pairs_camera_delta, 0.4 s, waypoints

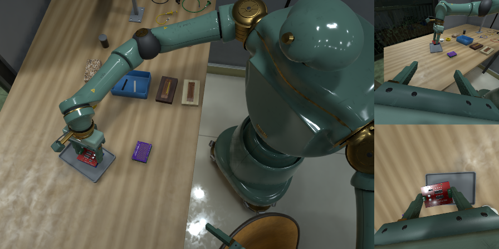R -315 96 930, -10 65 76, -92 -35 17, 68. L 24 291 711, -73 -39 56, 68 -50 54, 91. Camera 984, 1 -41 -91

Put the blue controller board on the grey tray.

R: position x=-33 y=-5 z=+44 rotation rx=+2.1 ry=+3.6 rz=+9.1 grip=-10 | L: position x=+0 y=+0 z=+0
